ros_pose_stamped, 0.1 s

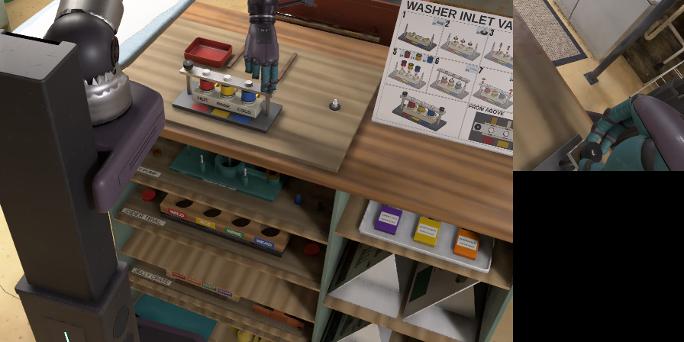R 479 -202 1001, 1 1 -100, -95 -32 -1, 14, tips 20 30 124, 24 61 125, 6 58 124, -10 43 55, -22 42 51. Base. Camera -699 -502 1856, 71 19 -68, 29 -96 3
pose: {position: {x: 0.4794, y: -0.2017, z: 1.0008}, orientation: {x: -0.813, y: 0.582, z: 0.000, w: 0.008}}
gripper: {position: 0.0143}
thumb: {thumb_x: 0.0199, thumb_y: 0.0301, thumb_z: 0.1244}
index: {index_x: 0.0238, index_y: 0.0609, index_z: 0.1250}
middle: {middle_x: 0.0057, middle_y: 0.0580, middle_z: 0.1239}
ring: {ring_x: -0.0100, ring_y: 0.0431, ring_z: 0.0555}
little: {little_x: -0.0217, little_y: 0.0419, little_z: 0.0506}
base: {forward: 0.0000, left: 0.0000, turn_left: 0.000}

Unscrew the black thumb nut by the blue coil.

pose: {position: {x: 0.4802, y: -0.2036, z: 1.0015}, orientation: {x: -0.953, y: 0.304, z: -0.001, w: -0.002}}
gripper: {position: 0.0003}
thumb: {thumb_x: 0.0194, thumb_y: 0.0481, thumb_z: 0.1184}
index: {index_x: 0.0223, index_y: 0.0529, index_z: 0.1221}
middle: {middle_x: 0.0057, middle_y: 0.0525, middle_z: 0.1209}
ring: {ring_x: -0.0101, ring_y: 0.0434, ring_z: 0.0553}
little: {little_x: -0.0212, little_y: 0.0414, little_z: 0.0514}
